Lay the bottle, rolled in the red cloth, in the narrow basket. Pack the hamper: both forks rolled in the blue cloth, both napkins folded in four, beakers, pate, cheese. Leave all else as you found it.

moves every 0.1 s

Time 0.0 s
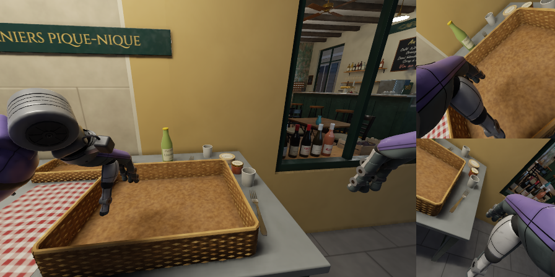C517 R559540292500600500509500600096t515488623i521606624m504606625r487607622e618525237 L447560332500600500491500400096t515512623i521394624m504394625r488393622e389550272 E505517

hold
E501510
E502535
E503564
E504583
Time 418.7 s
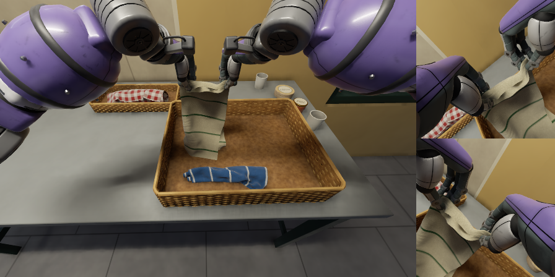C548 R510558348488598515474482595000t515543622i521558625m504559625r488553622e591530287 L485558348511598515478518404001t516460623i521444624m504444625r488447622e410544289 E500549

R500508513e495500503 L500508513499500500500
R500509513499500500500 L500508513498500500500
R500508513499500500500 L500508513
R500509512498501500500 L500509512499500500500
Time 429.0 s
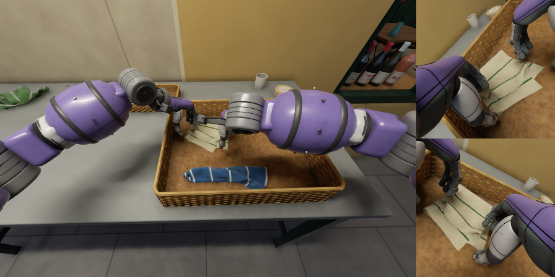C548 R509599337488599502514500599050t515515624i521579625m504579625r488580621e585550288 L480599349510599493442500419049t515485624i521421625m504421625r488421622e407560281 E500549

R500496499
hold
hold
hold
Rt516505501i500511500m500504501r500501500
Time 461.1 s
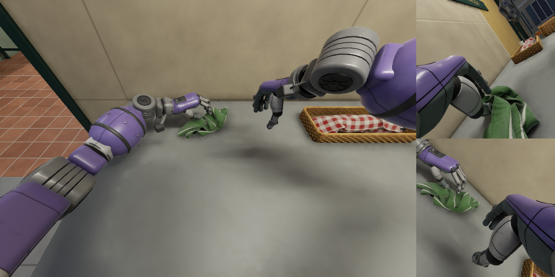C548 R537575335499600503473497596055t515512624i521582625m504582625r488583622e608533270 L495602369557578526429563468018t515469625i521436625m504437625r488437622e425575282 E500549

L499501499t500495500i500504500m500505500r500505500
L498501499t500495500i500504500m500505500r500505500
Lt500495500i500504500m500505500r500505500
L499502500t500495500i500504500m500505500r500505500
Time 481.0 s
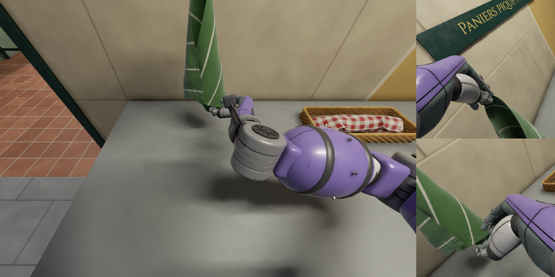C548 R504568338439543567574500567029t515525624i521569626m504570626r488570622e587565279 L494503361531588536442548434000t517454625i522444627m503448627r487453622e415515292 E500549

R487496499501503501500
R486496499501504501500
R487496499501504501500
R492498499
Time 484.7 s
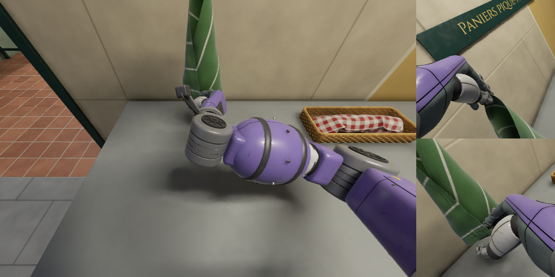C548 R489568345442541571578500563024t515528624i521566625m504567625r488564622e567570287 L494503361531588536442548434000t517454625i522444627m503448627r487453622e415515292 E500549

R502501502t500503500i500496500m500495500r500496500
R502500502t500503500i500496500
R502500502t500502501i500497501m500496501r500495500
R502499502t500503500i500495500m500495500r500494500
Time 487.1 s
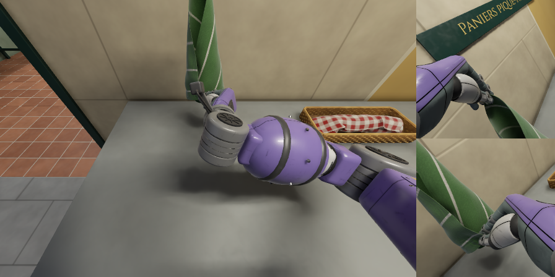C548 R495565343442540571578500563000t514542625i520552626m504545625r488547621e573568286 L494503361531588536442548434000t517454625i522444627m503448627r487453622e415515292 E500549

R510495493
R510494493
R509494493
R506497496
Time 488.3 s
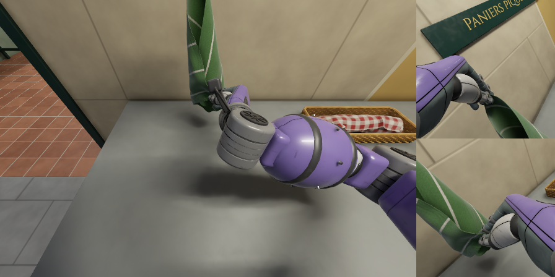C548 R501562340442543569576497565000t514542625i520552626m504546625r488547621e580566283 L492504361532588535447548430000t517454625i522444627m503448627r487453622e414515291 E500549

R512495501500494493500 L489504498496491497500
R512495501500494492500 L489505497496491496500
R511495501500495492500 L490505497496491496500
R511494501500495492500 L489505497496490496500
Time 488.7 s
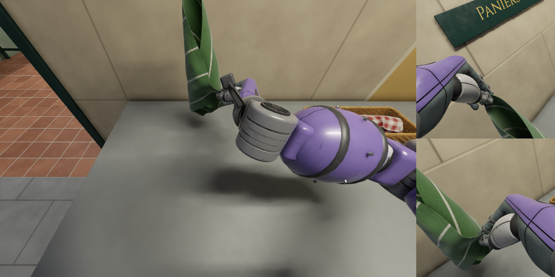C548 R506560340442550565569489571000t514542625i520552626m504546625r488547621e588561282 L488506360532588535460546421000t517454625i522444627m503449627r487453622e410516289 E500549

R511493501500494493500 L490505498496491497500
R511493501500494493500 L491505497496491497500
R510493502500495493500 L491505497496491497500
R509493502500495493500 L491506497496491496500
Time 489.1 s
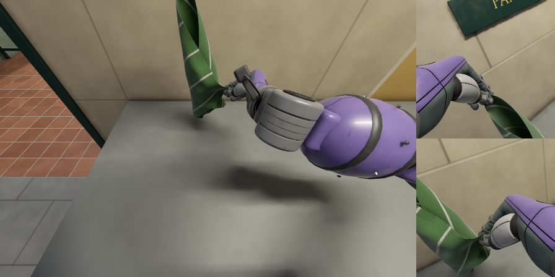C548 R511558341443556560562481577000t514543625i520552626m504546625r488547621e594555279 L484508359532588534474543414000t517454625i522444627m503449627r487453622e407517288 E500549

R509493502500494493500 L491506497496491496500
R510493502500494493500 L491506496496491496500
R509493501500495493500 L492506496496491497500
R509492501500495492500 L492507497496490496500
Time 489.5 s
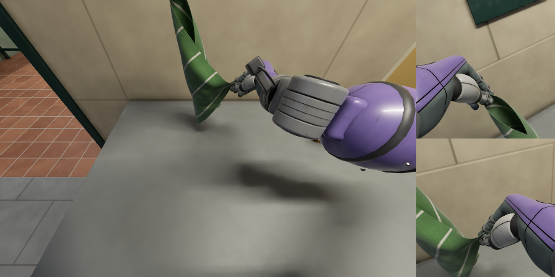C548 R515555341444563555552475582000t514543624i520552626m503546625r488547621e599551276 L479511357532588533490538408000t517454625i522444627m503449627r487453622e405517286 E500549

R509492502500495492500 L492507497496491496500
R508492502500495493500e510484495 L492507496496491496500
R508492502500494493500e510485494 L493507496496491497500
R508491502500494493500 L493507496496491497500e497499497
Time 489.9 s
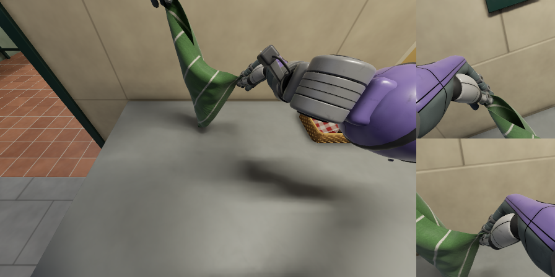C548 R519551342448569550541469586000t514543624i520552626m503546625r488547621e604544274 L476514355533589533505533406000t517454625i522444627m503449627r487453622e404518285 E500549

R508491502500494493500 L493507496496491496500e497497497
R507491502500495493500 L492507496496490496500
R507491502500495492500 L493508496496491496500
R507492503500495492500 L494509496496491496500
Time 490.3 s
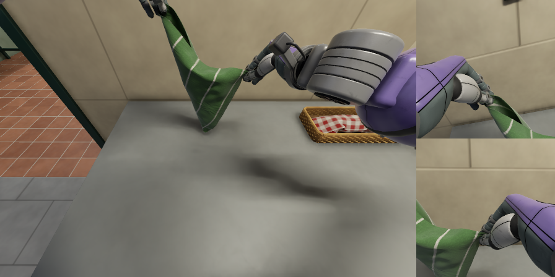C548 R522548343452574546531465588000t513543624i520552626m503546625r488547621e606540272 L473518354534588532520527406000t517454625i522444627m503449627r487453622e402518284 E500549

R507491503500495493500 L494508496496491497500
R506490502500494493500 L494508496495491497500
R507490502500494493500 L494509496495491496500
R506490503500495493500 L494509496496491496500
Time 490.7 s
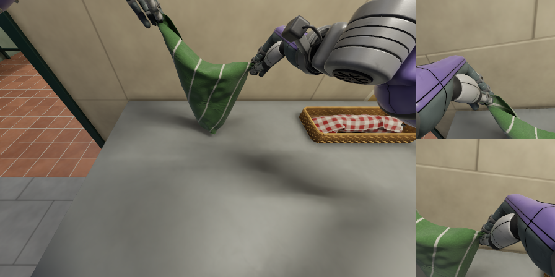C548 R525544344456579542520463591000t513543624i520552626m503546625r488547621e608536270 L470521352535588531534519408000t517454625i522444627m503449627r487453622e402519284 E500549

R506490503500495493500 L494509496496490496500
R505490503500495493500 L495509495496491497500
R505490503500494493500 L495510495496491497500
R505489503500494493500 L495510495496491496500
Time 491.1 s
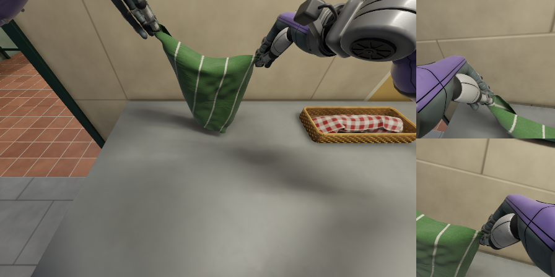C548 R527540345461583539510461592000t513544624i520552626m503547625r488547621e609532270 L468525350535588531546513412000t517454625i522444627m503449627r487453622e402520284 E500549

R504489503500495493500 L496510495496491496500
R504489503500495493500 L496510495496491497500
R503488503500495492500 L497511496496491497500
R503488503500495492500 L497511495496491496500
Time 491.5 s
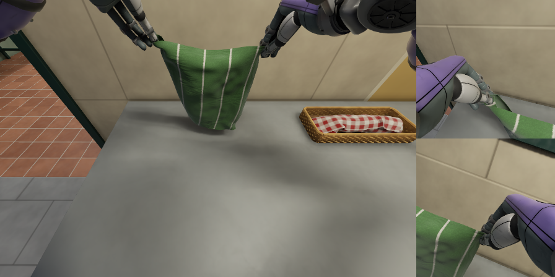C548 R530535346469588536496461592000t513544624i520552626m503547625r488547621e608529270 L467530348536588531559504420000t517454625i522444627m503449627r487453622e402522285 E500549

R502489503500495493500 L497510495496491496500
R502493501500496496500 L498506497
R501497500
hold
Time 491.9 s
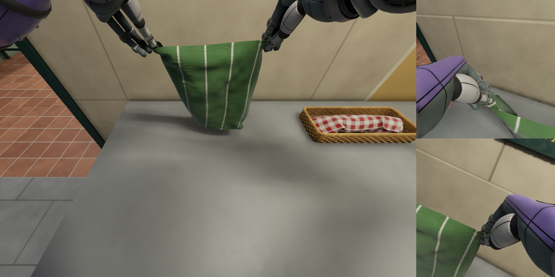C548 R530532347472589535490461592000t513544624i520552626m503547625r488547621e608527271 L466532347536588531564500423000t517454625i522444627m503449627r487453622e402523285 E500549

hold
hold
hold
hold
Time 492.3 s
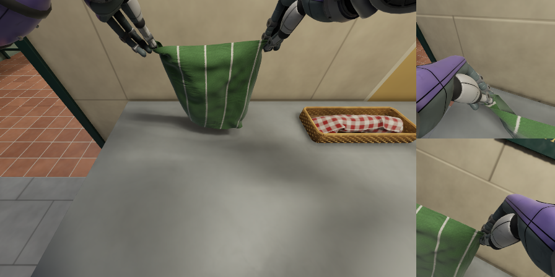C548 R530532347471589535490461592000t513544624i520552626m503547625r488547621e608527271 L466532347536588531564500423000t517454625i522444627m503449627r487453622e402523285 E500549

hold
hold
hold
hold
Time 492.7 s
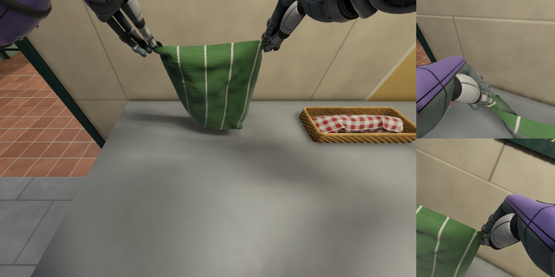C548 R530532347471589535490461592000t513544624i520552626m503547625r488547621e608527271 L466532347536588531564500423000t517454625i522444627m503449627r487453622e402523285 E500549

hold
hold
hold
hold
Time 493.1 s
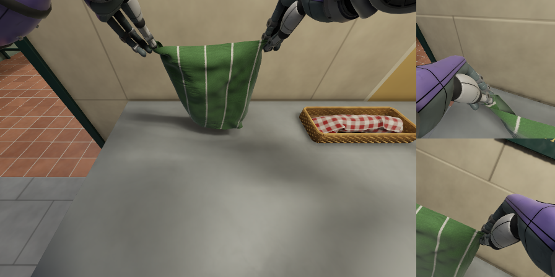C548 R530532347471589535491461592000t513544624i520552626m503547625r488547621e608527271 L466532347536588531564500423000t517454625i522444627m503449627r487453622e402523285 E500549

hold
hold
hold
hold
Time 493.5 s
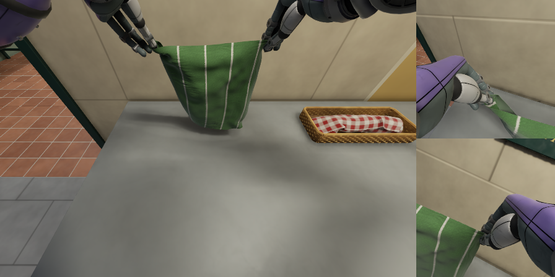C548 R530532347471589535491461592000t513544624i520552626m503547625r488547621e608527271 L466532347536588531564500423000t517454625i522444627m503449627r487453622e402523285 E500549

hold
hold
hold
R500500497500502500500 L501500505500499499500e502497501
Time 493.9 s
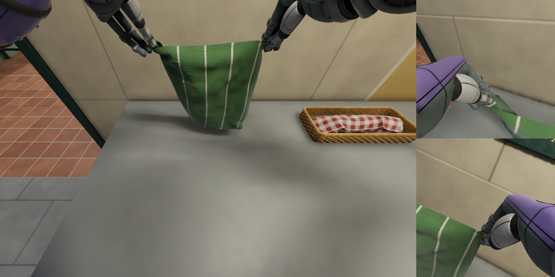C548 R530532346472589535491461592000t513544624i520552626m503547625r488547621e608527271 L466532347536588531564500423000t517454625i522444627m503449627r487453622e402523285 E500549

R500499493500503500500 L503500511e506497504
R499499492500503500500e502495498 L504500513499498499500e508497505
R499500491500503500500 L504500513
R499499491500503500500 L503499513
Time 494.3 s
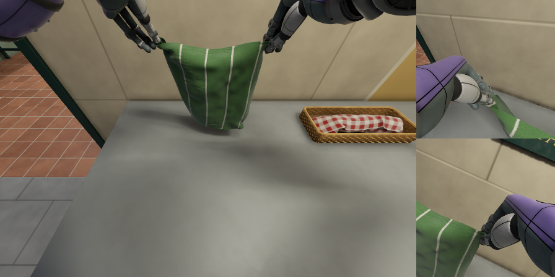C548 R530532343473589536495461592000t513544624i520552626m503547625r488547621e608525270 L467532352537588531566498425000t517454625i522444627m503449627r487453622e405521287 E500549

R498500492500503500500 L504500513500499500500
R497499493500504500500 L504499513499498499500
R497500492500504500500 L505499513499498499500
R497499492500503500500 L505500513500498499500
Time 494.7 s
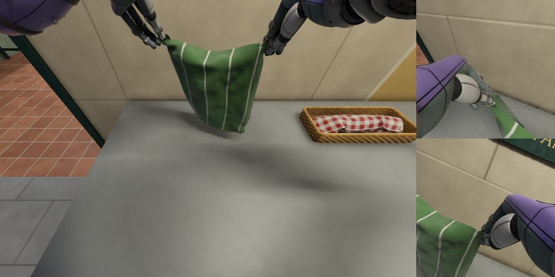C548 R529532339475589538501461592000t513544624i520552626m503547625r488547621e608525271 L469532358537588530568497426000t517454625i522444627m503449627r487453622e409521289 E500549

R497499492499503500500 L506500512
R497500493499503500500 L505500512500499500500
R496500493500503500500 L505499512499498499500
R496500493500503500500 L506499512
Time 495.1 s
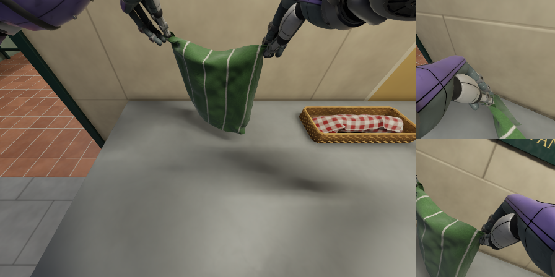C548 R528532336477589539505461592000t513544624i520553626m503547625r488547621e606524272 L472532363537588530569495428000t517454625i522444627m503449627r487453622e414520292 E500549

R496500493500503500500 L507499512500498499500
R496499493500503499500 L506500512
R496499493500504499500 L507500511500499500500
R495500493500504500500 L507500511499498499500
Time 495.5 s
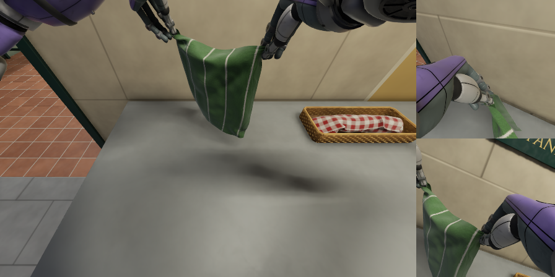C548 R526531334479589540509461592000t514544624i520553626m503547625r488547621e604522275 L474531368537588531570495429000t517454625i522444627m503449627r487453622e419520294 E500549

R494500494500503500500 L507499511
R495500495500503500500 L508499511
R494499494500503500500 L508499510500498500500
R494499494500503500500 L509500510499498499500
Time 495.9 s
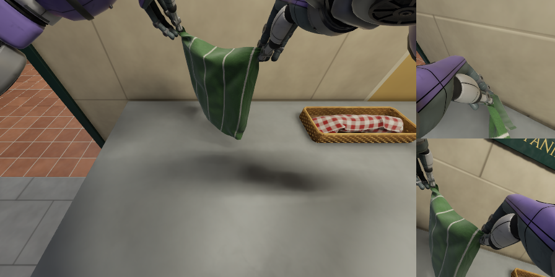C548 R524531331481589541514461591000t514544624i520553626m503547625r488547621e602521277 L478531373537588531572493431000t517454625i522444627m503449627r487453622e425519296 E500549

R493500495500503500500 L508500510
R493500495499504500500 L509500510500499499500
R492500495499504500500 L509500509500498499500
R493500496500503500500 L509500509
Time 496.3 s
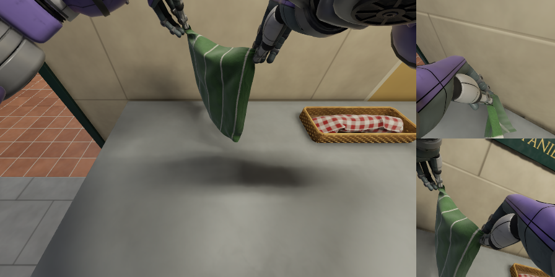C548 R521531329483589541518461590000t514544624i520553626m503547625r488547621e597520281 L482531377538587530573492432000t517454625i522444627m503449627r487453622e431518298 E500549

R493499496500503500500 L510499509499498500500
R492499496500503500500e488491507 L511499508
R492500497500503500500 L510499507500498499500
R495500498 L505500505
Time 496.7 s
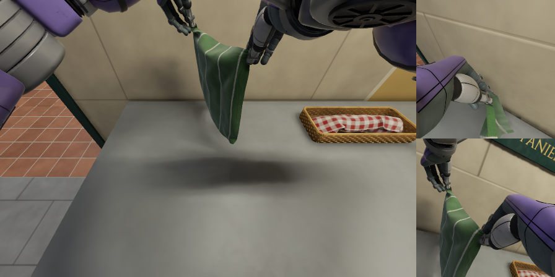C548 R518531327485589542523461589000t514544624i520553626m503546625r488547621e593517284 L486531381538587530575490434000t517454625i522444627m503449627r487453622e438516299 E500549

hold
L500500500
hold
hold
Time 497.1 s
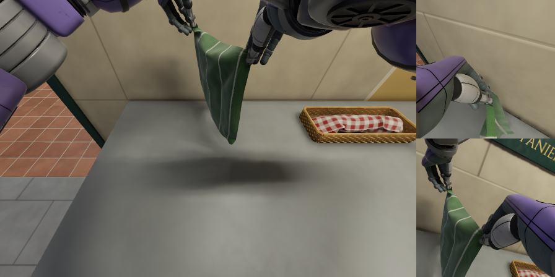C548 R517531327485589542523461589000t514544624i520553626m503546625r488547621e592517285 L486531381538587531575490435000t517454625i522444627m503449627r487453622e438516299 E500549

hold
hold
hold
hold
